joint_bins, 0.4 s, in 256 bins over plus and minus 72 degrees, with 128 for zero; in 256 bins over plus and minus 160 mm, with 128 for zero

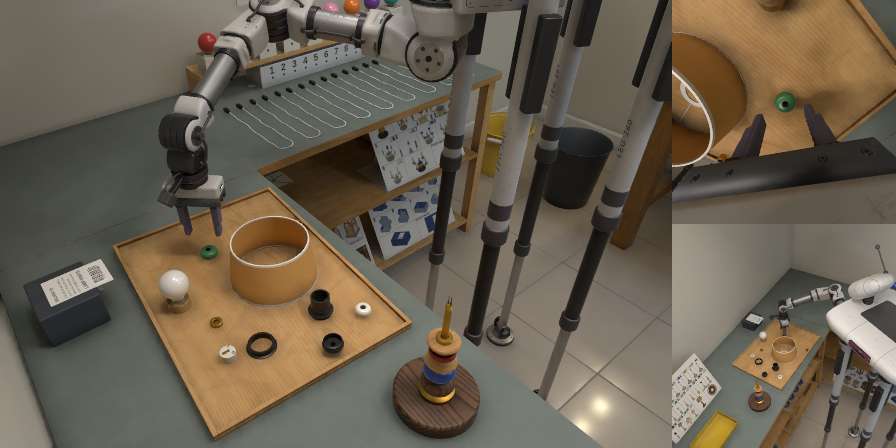R joints 32 98 -109 97 -83 70 -15, 752 121 86, 0 1 -100, 97 -23 0, 54. Torso joints 665. Base. Camera 580 1016 762, -10 -78 -61, -99 14 -3

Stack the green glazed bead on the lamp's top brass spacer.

127 124 124 125 124 125 127 125 128 128 128 128
